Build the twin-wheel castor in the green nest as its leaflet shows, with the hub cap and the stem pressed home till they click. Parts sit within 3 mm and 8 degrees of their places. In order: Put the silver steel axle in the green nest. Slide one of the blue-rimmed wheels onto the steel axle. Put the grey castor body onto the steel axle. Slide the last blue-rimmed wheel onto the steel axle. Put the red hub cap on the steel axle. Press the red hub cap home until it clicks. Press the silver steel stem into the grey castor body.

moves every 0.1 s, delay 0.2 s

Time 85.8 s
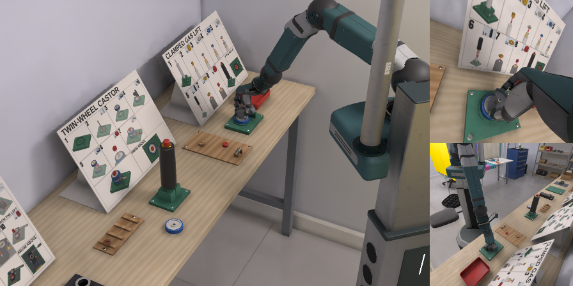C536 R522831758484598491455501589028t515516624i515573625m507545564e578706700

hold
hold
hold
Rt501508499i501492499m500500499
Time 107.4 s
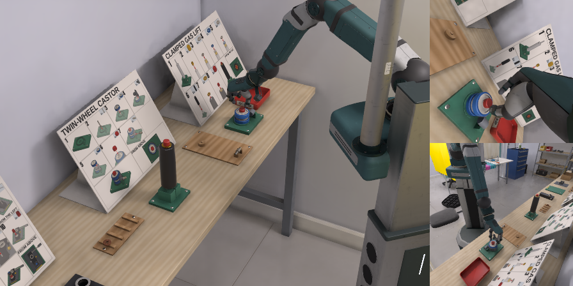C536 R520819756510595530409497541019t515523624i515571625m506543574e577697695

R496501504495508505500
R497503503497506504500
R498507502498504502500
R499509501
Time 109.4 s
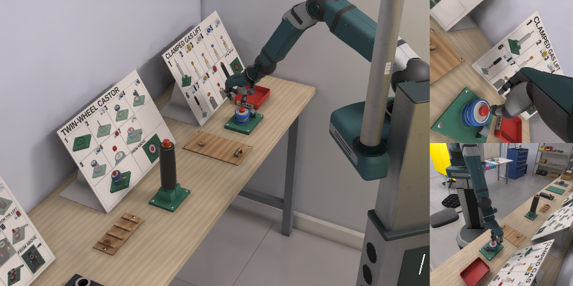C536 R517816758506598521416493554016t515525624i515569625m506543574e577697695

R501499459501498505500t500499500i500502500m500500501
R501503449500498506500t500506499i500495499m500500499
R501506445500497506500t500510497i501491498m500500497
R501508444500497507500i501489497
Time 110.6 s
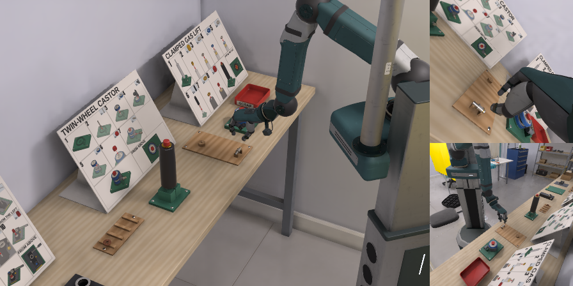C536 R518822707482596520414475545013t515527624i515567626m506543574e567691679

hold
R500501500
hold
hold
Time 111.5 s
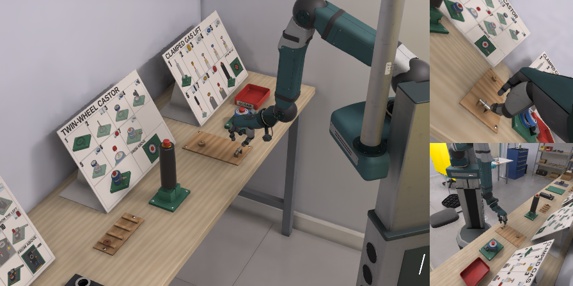C536 R518828707482596520414475544013t515527624i515567626m506543574e565695680

R500515500500500500500
R500508499
R500503500
hold
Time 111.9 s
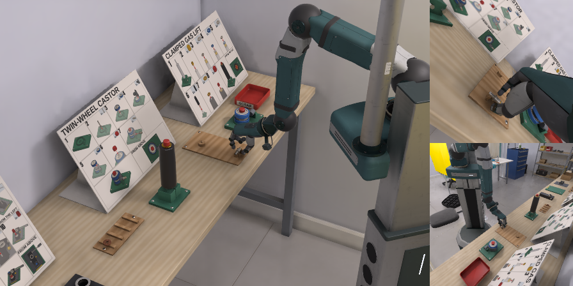C536 R518835707481596520414474545013t515527624i515567626m506543574e563704681

hold
hold
Rt500506500i500494500
hold
Ri500494500
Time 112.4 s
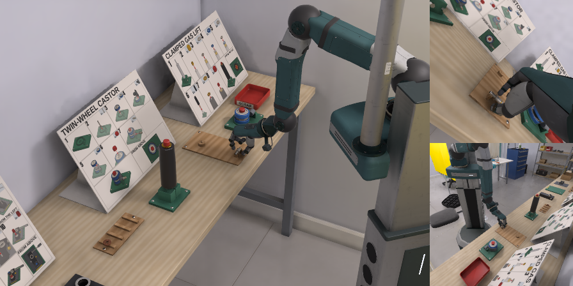C536 R518836707481596520414474545013t515527624i515567626m506543574e563704681

Rt500505500i501494500
Rt500499500i501494500
Ri501493500
R500500500
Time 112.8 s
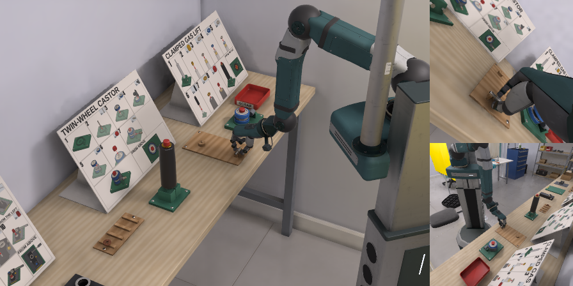C536 R518836707481596520414474545003t515533625i516559626m506543574e563704681

Rt500507499i500496498
Ri501495497m500500497
Ri501494497
R500495500m500500497
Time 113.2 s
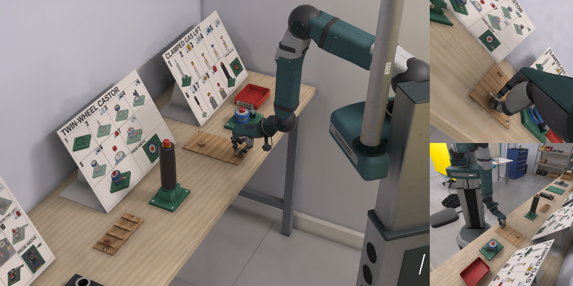C536 R518836707481596520414474545001t516533624i516556626m506543574e563704681

R500487500t500505498m500500497
R504478506500501498500t500504498i501495498m500500497
R509473515499502494500i501496499m500500497
R515475527497503490500
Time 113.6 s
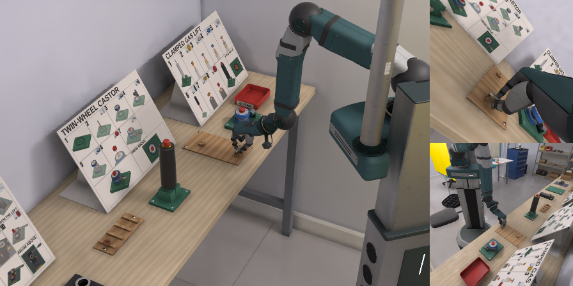C536 R518832707482596520414474545001t515534624i516556625m506544570e563702681

R521484537496504486500
R523492543495504484500
R523496546494503484500t500506499i500494498m500500498
R521498549493502484500t501507498i501493497
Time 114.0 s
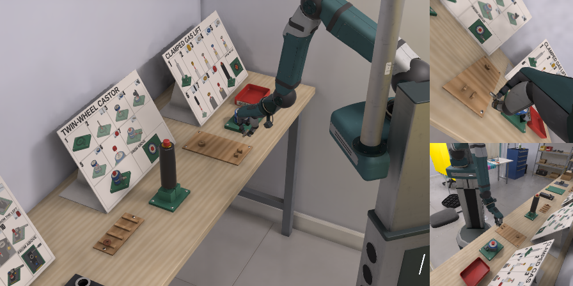C536 R526824719498599516414490550001t515534624i517556626m506544568e571690684

R518499551492502484500t500508498i501492497m500500497
R514500553491501485500t501509498i502491497m500501498
R508500554491499486500t501510497i502490496m500501498
R504501554490498487500m500501498
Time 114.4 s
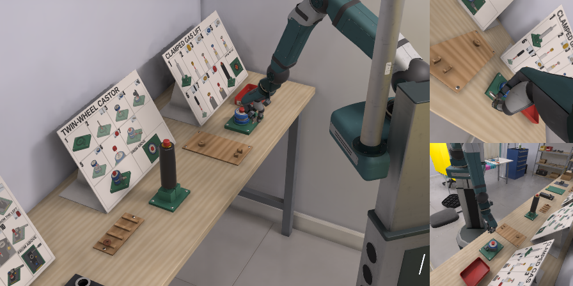C536 R534823739521598505416516552000t515535624i516555625m506544565e578690692

R501503554489498487500
R500506549490498489500i501490497
R499510540492497492500
R500514530494498495500
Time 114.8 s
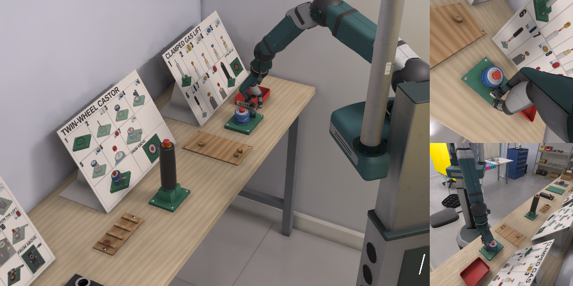C536 R536824761540591491420540546000t515535624i517555625m506545563e581704701

R500516518497499497500
R500516508
R500511503t501507498i501491497
R500506501t501504499i501494498
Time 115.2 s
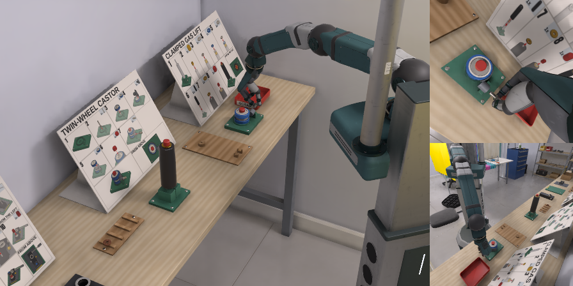C536 R536830771547587485423549540000t515536624i516556626m506545563e582731706

Rt501503499i501495498m500499502
Rm500499503
hold
Rm500500502
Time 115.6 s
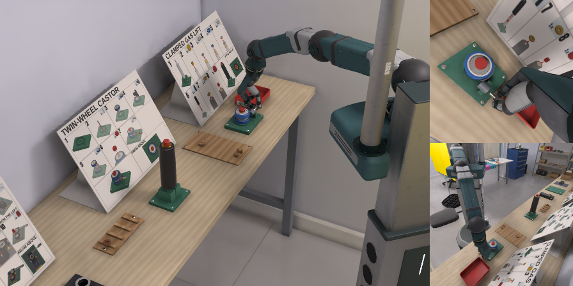C536 R536833772547587485423549540001t516535624i516556625m506544564e583736706

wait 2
R499500499500501500500
R498500497499502500500
R498500496
R499500497
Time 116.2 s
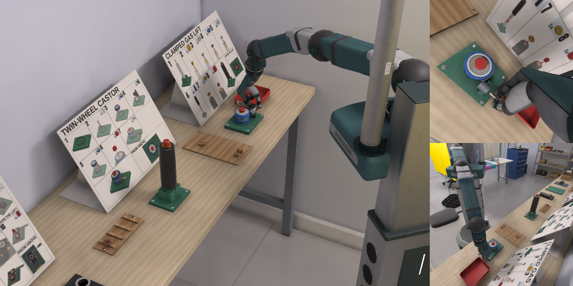C536 R536833772547587485423548541001t516534624i516556625m507544566e583736706

R499499498
R499499498
R499499497
R499500497
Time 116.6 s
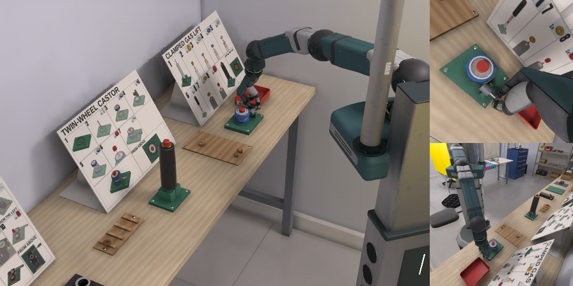C536 R535833770547587484423549541001t516534624i516556625m507544566e582735705

R498500497
hold
R499500498
hold
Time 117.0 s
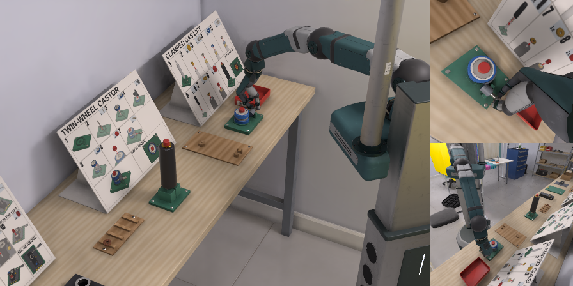C536 R535833769547587484423549541001t516534624i516556625m507544566e582734705

hold
hold
R499499499501500501500
R498499497
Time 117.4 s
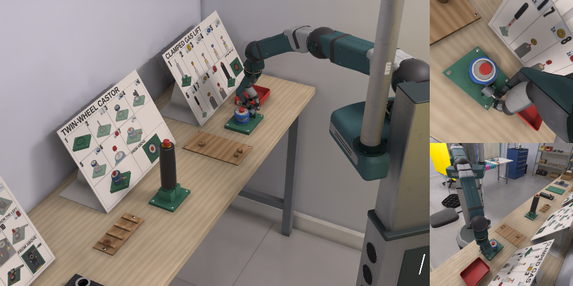C536 R535833769547587484423549541001t516534624i516556625m507544566e581733705

R497499495i501496499
R498500494
R497500494
R497500494
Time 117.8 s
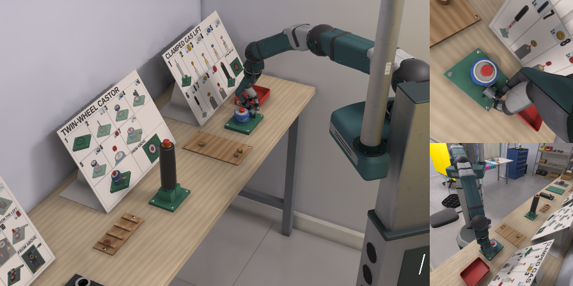C536 R534833767546588485423548542001t516534624i516556625m507544566e581730705

R498501495
R498501495t502505499
Rt502506499i500494498
Rt502507498m500500499
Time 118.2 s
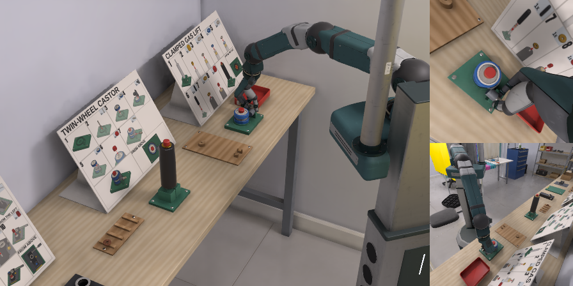C536 R533833766546588485423548542001t515534624i517556626m507544566e580728704

R500500500t502508498i501492498m500500498
R501500502t503509497i502491497m500501497
R501500503t503510497i502490496
R502500503
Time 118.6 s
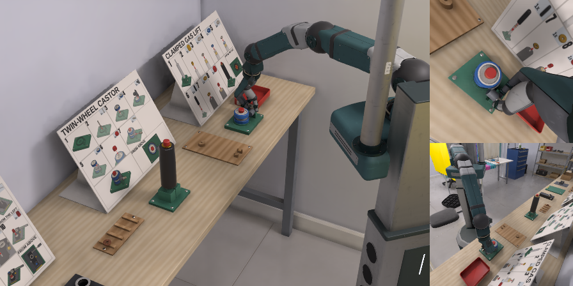C536 R533833765546588485423548542000t515535624i516556626m507544565e580728704

Rt502509498i501493498m500500499
R501499501t501505499i500496499
Rt501504499i500496499m500499501
Rm500499503
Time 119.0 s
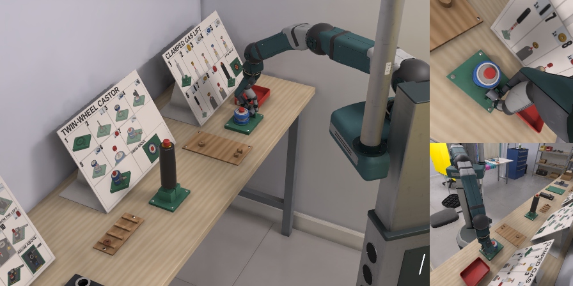C536 R533833766546588485423548542000t516535624i517556625m507545563e580729704

hold
Rm500500502
hold
Rt501504499i501496499
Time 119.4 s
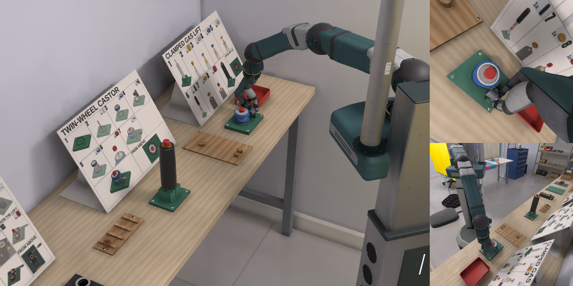C536 R533833766546588485423548542000t516535624i516556626m507544565e580729704

Rt500501500i500498500
Rt500499500i500501500
Rt500497500i499503500
Rt500495500i499505500
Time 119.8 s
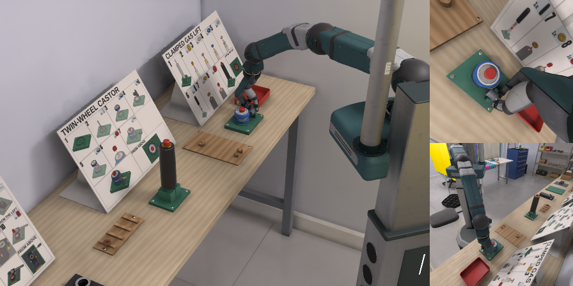C536 R533833766546588485423548542001t516535624i516556626m507544566e580729704

Rt500492500i499511499m500500502
Rt500495500i500508499m500498504
Rm500499504
Ri500501500m500499504
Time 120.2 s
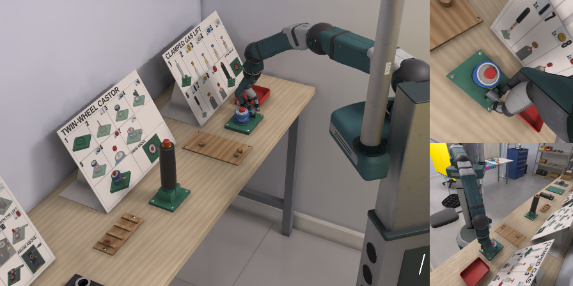C536 R533833766546588485423548542009t516529624i515562626m507544567e580729704

R499493500
R497484500m500500502
R500472496m500500502
R506463489
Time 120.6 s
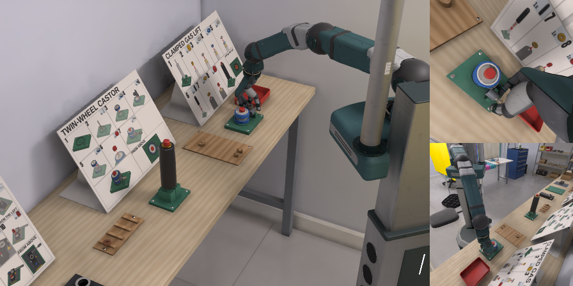C536 R533832766546588485423548542013t515527624i515567625m507543572e580728704

R512458484m499501502
R514459482
R512466484
R509475488
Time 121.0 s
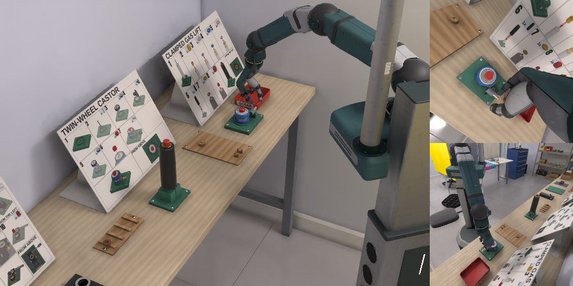C536 R535818763545588485422547542013t515527624i515567625m507543574e581710703

R505485493
R503492497
R501497499
hold
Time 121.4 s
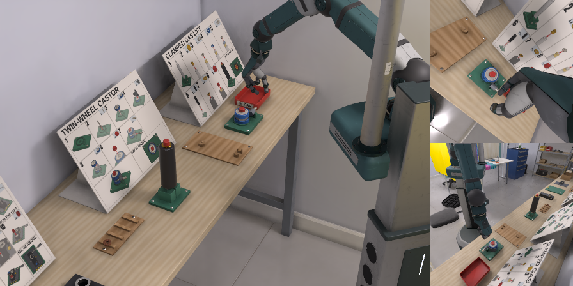C536 R539807757546588485422547542014t515527624i515567625m506543574e584695700

R500500500
hold
hold
hold
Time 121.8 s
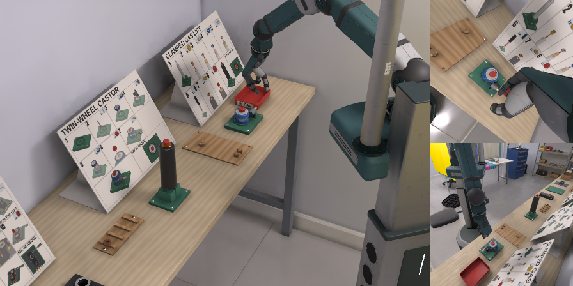C536 R539806757546588485423548542014t515527624i515567625m506543574e584694699

hold
hold
hold
hold
